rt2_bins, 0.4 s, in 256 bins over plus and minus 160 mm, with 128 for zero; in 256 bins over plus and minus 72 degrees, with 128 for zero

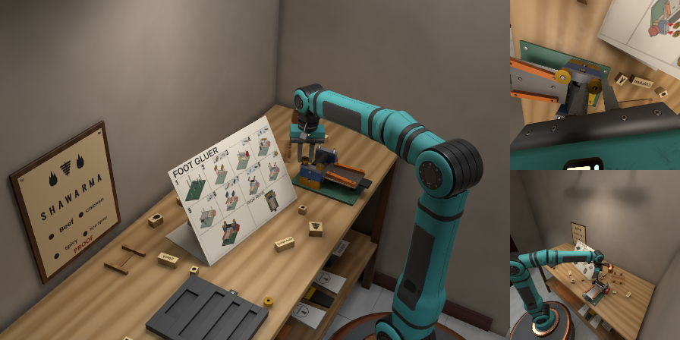R 549 -268 116, 0 0 -100, 86 50 0, 24. Base. Camera -43 1081 1110, 41 -70 -58, -86 -51 2

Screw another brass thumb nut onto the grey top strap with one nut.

0 128 129 127 128 128 128 221 128 128 128
